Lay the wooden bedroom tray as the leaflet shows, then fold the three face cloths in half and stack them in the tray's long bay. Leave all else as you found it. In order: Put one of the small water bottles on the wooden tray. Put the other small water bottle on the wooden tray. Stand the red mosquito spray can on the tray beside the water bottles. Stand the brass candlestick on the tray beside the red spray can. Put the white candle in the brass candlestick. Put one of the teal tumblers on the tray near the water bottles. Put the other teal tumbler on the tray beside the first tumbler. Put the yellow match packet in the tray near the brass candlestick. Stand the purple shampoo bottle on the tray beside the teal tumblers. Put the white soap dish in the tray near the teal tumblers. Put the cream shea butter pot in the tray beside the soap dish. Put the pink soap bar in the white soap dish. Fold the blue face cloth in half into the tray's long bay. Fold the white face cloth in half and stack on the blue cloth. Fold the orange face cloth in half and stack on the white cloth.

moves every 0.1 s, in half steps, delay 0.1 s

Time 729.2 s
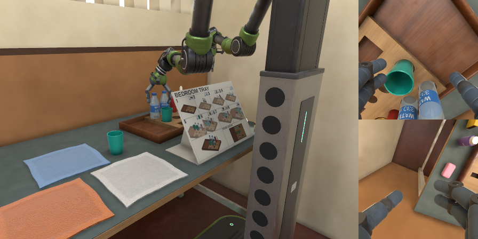C518 R557544663500600499471499404043t500470645i512530647m488529647e585506569 L472574549500600500400500501087t500553645i512448647m488448647e519517466

L422492388500496500500
L422492388500494500500
L422492388
L422492388500496500500
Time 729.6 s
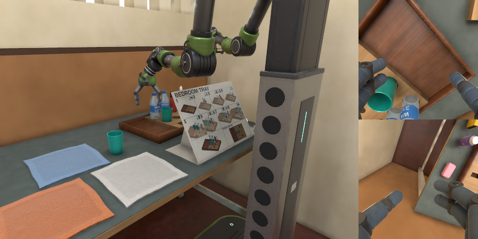C518 R557544663500600499471499404043t500470645i512530647m488529647e585506569 L460573532501600500400501499087t500553645i512448647m488448647e520518456

L422492388500496500500
L427494387500496500500
L430498387501494502500
L435506385
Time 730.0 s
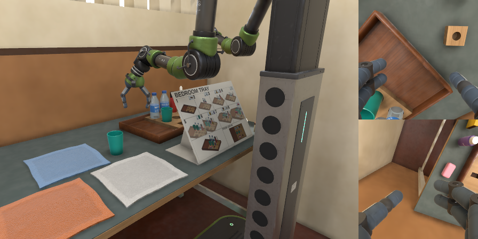C518 R557544663500600499471499404043t500470645i512530647m488529647e585506569 L448572515501600501400501497087t500553645i512448647m488448647e523519450

L443514384498496501500
L454526379498498501500
L464534379
L473542377
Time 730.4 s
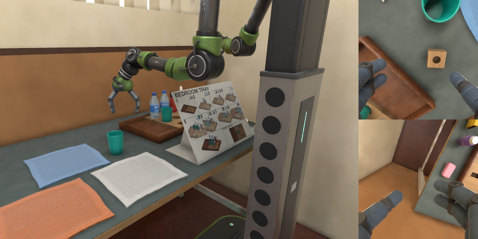C518 R557544663500600499471499404043t500470645i512530647m488529647e585506569 L439575496501600501400501495087t500553645i512448647m488448647e526519446

L476546380
L481542396
L486534418
L493522448
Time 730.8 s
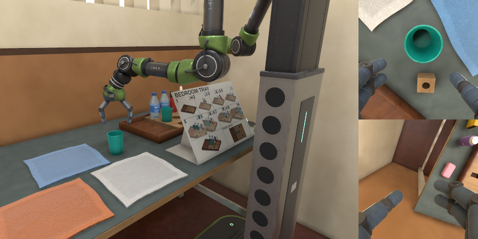C518 R557544663500600499471500404043t500470645i512530647m488529647e585506569 L435581479501600501400501495087t500553645i512448647m488448646e531519444

hold
L498502488
hold
hold
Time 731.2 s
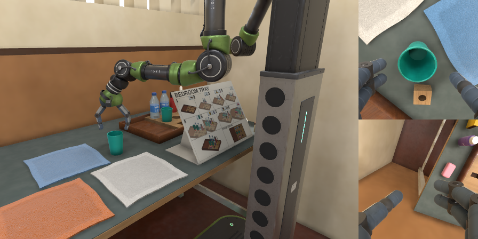C518 R557544663500600499471500404043t500470645i512530647m488529647e585506569 L435583476501600501400501495087t500553645i512448647m488448647e532519444

hold
L502516499t500495500i500505500m500505500
L502532499
L502544499t500495500i500505500m500505500
L502546499498500501500t500497500
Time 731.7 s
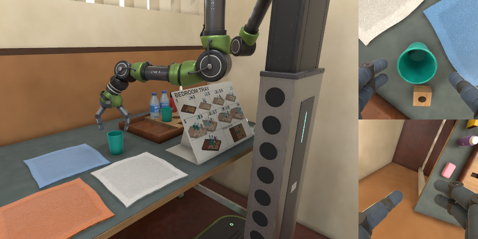C518 R557544663500600499471500404043t500470645i512530647m488529647e585506569 L435585476501600500400501495080t500549645i512452647m488452646e531519445

L503542497t500493500i500505500m500505500
L504536499t500499500i500501500m500501500
L503526497500500500500
L502518499
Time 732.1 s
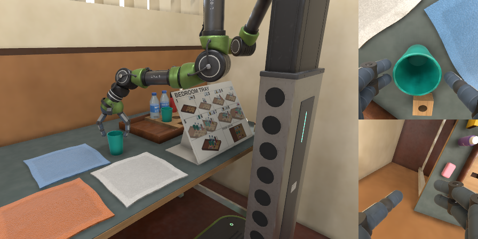C518 R557544663500600499471500404043t500470645i512530647m488529647e585506569 L435592476500600500400500495073t500546646i512455647m488455646e531519445

hold
hold
hold
hold
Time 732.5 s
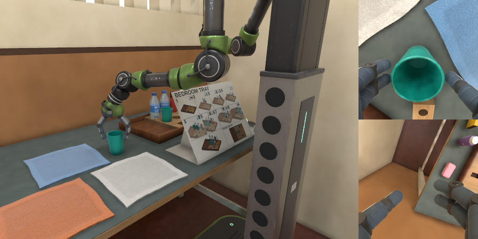C518 R557544663500600499471500404043t500470645i512530647m488529647e585506569 L435594476500600500400500495075t500547645i512455647m488454646e530519445

Lt500495500i500505500m500505500
hold
Lt500495500i500505500m500505500
Lt500495500i500505500m500505500
Lt500495500i500505500m500505500
Lt500495500i500505500m500505500
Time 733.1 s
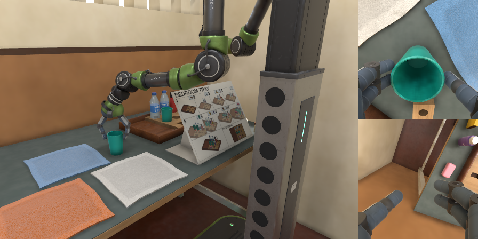C518 R557544663500600499471500404043t500470645i512530647m488529647e585506569 L435594476500600500400500495063t500540646i512460647m488460646e530519445

Lt500495500i500505500m500505500
Lt500499500i500505500m500505500
Lt500498500i500501500m500501500
Lt500495499i500503499m500503499
Lt500490498i500505499m500505499
hold
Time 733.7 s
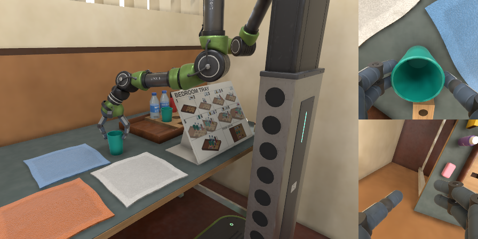C518 R557544663500600499471500404043t500470645i512530647m488529647e585506569 L435594476500600500400500495056t500537645i512464646m488464646e530519445

Li500506500m500506500
Li500507499
Lt500493499m500507499
hold
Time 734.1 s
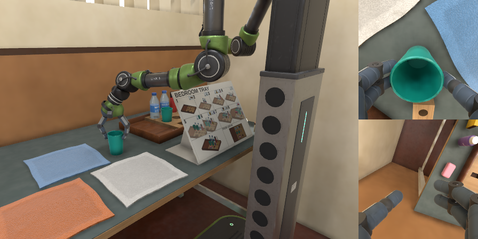C518 R557544663500600499471500404043t500470645i512530647m488529647e585506569 L435594476500600500400500495055t500536645i512464646m488464647e530519445

hold
L503478500
L503456503
L505426509
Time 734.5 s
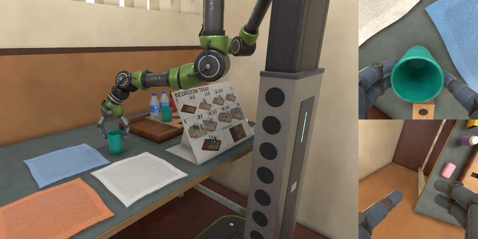C518 R557544663500600499471500404043t500470645i512530647m488529647e585506569 L435591476500600500400500495055t500536645i512464646m488464646e531519445

L508406516
L517408530
L530422548
L546446568
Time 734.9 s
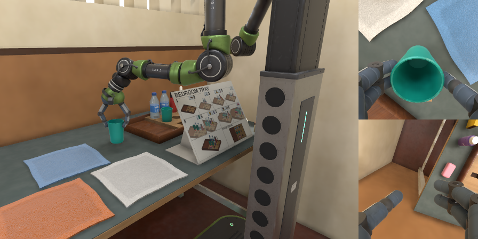C518 R557544663500600499471500404043t500470645i512530647m488529647e585506569 L438577482500600500400500495055t500536645i512464646m488464646e532519444

L557468585
L565482597
L570490603
L572492606
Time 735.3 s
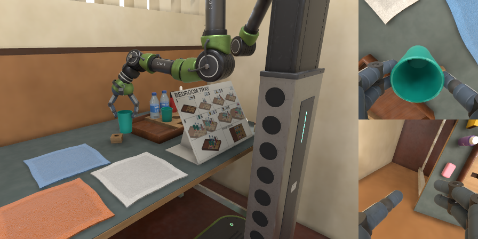C518 R557544663500600499471500404043t500470645i512530647m488529647e585506569 L446574494500600499400500495055t500536645i512464646m488464646e532519442

L572494606
L574496605
L574496605
L579498601502502499500i500504500
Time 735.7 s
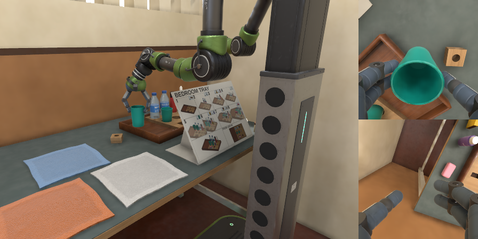C518 R557544663500600499471500404043t500470645i512530647m488529647e585506569 L457574511500600499400500495054t500536645i512467646m488464646e528519444

L583498597502504499500
L588500593502508499500
L592502590502508499500
L594502588502510499500
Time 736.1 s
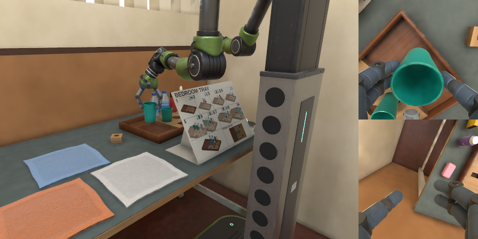C518 R557544663500600499471500404043t500470645i512530647m488529647e585506569 L472574527500600500400500498054t500536645i512467646m488464646e525519448

L594504588500508500500
L594504588500510500500
L594504588502510499500
L596504587502510499500
